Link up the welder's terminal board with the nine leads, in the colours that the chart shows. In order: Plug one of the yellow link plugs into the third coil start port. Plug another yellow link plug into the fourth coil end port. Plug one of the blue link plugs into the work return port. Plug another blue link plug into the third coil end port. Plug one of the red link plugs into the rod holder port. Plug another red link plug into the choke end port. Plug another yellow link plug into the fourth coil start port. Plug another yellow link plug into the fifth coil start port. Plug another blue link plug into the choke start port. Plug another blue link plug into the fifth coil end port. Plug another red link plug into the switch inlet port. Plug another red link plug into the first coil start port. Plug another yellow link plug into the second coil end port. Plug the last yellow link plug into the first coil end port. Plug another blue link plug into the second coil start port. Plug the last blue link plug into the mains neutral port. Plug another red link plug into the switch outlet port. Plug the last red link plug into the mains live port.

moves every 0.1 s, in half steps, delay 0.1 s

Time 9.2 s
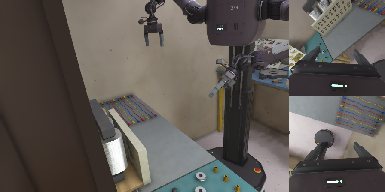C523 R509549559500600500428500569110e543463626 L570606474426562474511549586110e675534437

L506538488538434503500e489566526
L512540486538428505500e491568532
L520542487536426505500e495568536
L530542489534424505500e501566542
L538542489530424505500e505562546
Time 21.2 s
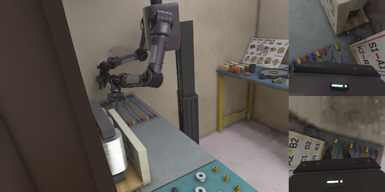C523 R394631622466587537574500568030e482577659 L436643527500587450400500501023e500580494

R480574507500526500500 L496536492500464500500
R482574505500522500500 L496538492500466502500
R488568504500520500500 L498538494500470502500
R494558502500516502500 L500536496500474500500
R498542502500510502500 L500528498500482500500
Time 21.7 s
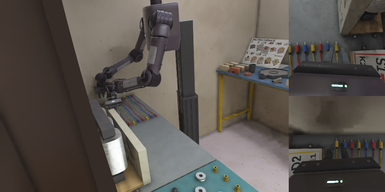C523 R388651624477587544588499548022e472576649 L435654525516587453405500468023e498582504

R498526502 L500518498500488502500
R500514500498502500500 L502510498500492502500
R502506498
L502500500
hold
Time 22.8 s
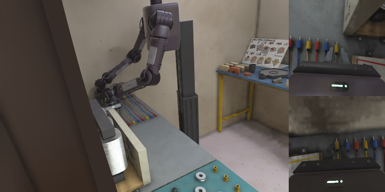C523 R387662626479587545591500542022e469576644 L435662523521587455410500457023e497583510

R500524506 L506524494500500500500
R500514504 L504516496
R502506500 L502508498
R502506500 L502506500
hold
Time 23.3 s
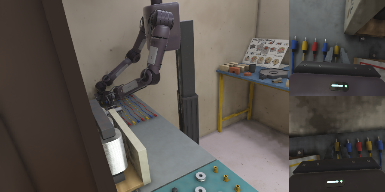C523 R386667627479587545591500542022e467575641 L435667522521587455410500457022e497583513

R502506500500500500500
hold
hold
R502506500500500500478 L502506500500500500478
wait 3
L500506498502500500500
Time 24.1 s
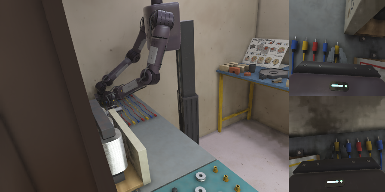C523 R386667627479586546591500542014e467575640 L436667522522586454410500457013e497583513

hold
R502496500500496500500e498498512 L498494498500504502500
R502480498500492500500e505498526 L498472498500510502500
R502454498498488500500 L498442500502516500500
R506432498500482500500 L500414502500524500500
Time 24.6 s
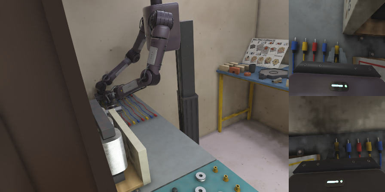C523 R386665627477586545589500545013e467575643 L435664522520587454408500461013e498584510

R510422494500480500500 L502406502500530500500
R512422488500478500500 L502412500500534498500
R517428481502478500500 L502428496498536498500
R529434473502478500500 L504446494498536500500
R543444465500480500500 L506458492500534500500
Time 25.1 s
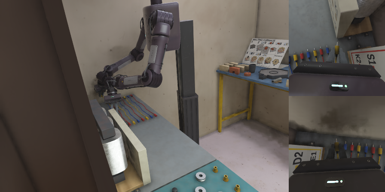C523 R389646624469586539579500561013e475576656 L434642523505587450401500489013e499580494

R553454460500484500500 L508464492500534500500
R557460458500484500500 L510466492500536500500
R559464456500484500500 L508466494500536500500
R559466456502486500500 L508468494500536500500
R559466456502486498500 L508468494500536500500
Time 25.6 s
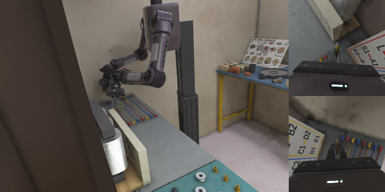C523 R402633613462586533567501574013e484577661 L436631521488587452403500524013e503575482

R557466456500486498500 L506468494500536500500
R559466456500486500500 L508468494500536500500
R559464456500486500500e512506496 L510466494500536500500
R559464458500486500500e514508492 L510466496500534500500
R555468460500486500500 L508470496500532500500
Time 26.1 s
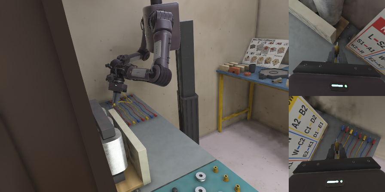C523 R418623601458586528556500583013e488578662 L438622519472587459417500556013e510570472

R547472464500488500500 L508474498498528500500
R537480473500490500500 L506480498498522500500
R523486483500494500500 L502486500500514500500
R512492494 L502492502500508500500
R506496498
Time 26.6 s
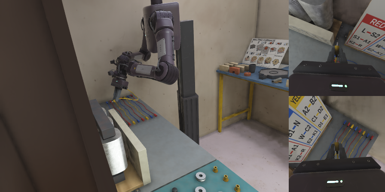C523 R430616592455586524547500588013e489579661 L439616518463587466433500574013e517568468

hold
hold
R502500502
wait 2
R502500502 L504500504
hold
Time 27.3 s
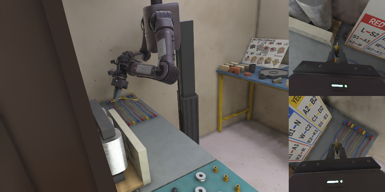C523 R430616592455586524547500588013e489579661 L439616518463587467434500575013e517567468

hold
hold
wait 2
B499503502
B497511510
B493523520
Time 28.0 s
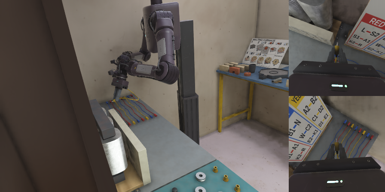C523 R430616591455586523546500589013e489579660 L440616518463587466433501575013e518567467

B489534530
B486544538
R508496490 B484550544
B482553547
B482553547
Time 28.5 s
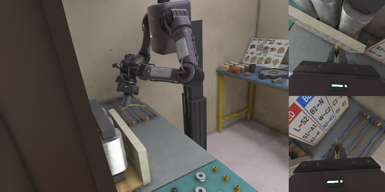C523 R440616555453586517534500594013e488579635 L460616483468587462424500565013e541567447

B483551545
B485545540
L498498506500500500500 B488538534
B491528526
B495516515
